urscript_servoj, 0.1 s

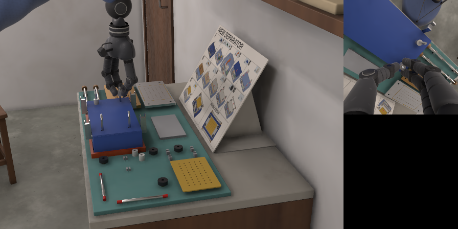R joints 122 11 -108 106 -68 29 58, 656 117 118, -4 4 -100, -61 79 5, 2, tips 0 -13 176, 15 12 178, -15 11 178. Torso joints 525. Base. Camera 577 -1286 650, 15 90 -41, 98 -18 -2
servoj([2.1289, 0.1910, -1.8805, 1.8415, -1.1858, 0.5038, 1.0152])
rq_move(251)
set_thumb([0.000, -0.013, 0.176])
set_index([0.015, 0.012, 0.178])
set_middle([-0.015, 0.011, 0.178])
set_torso([0.525])
set_base([0.000, 0.000, 0.0000])

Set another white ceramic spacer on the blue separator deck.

servoj([2.1224, 0.1910, -1.8824, 1.8440, -1.1835, 0.4956, 1.0174])
rq_move(255)
set_thumb([0.000, -0.010, 0.175])
set_index([0.015, 0.008, 0.177])
